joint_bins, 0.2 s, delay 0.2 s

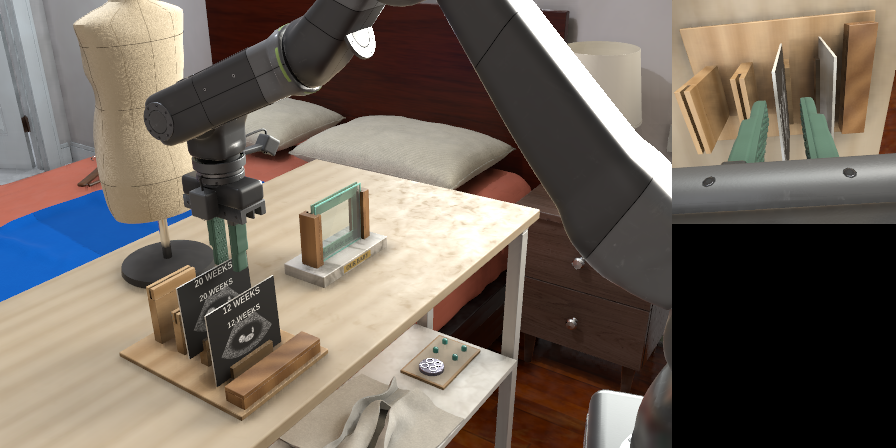R joints 10 52 62 0 67 -83, 658 -169 927, 0 0 -100, -95 30 0, 26. Torso joints 455. Camera 202 594 1374, 33 -85 -42, -94 -34 -4

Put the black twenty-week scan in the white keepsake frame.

128 128 128 128 128 128 1 128
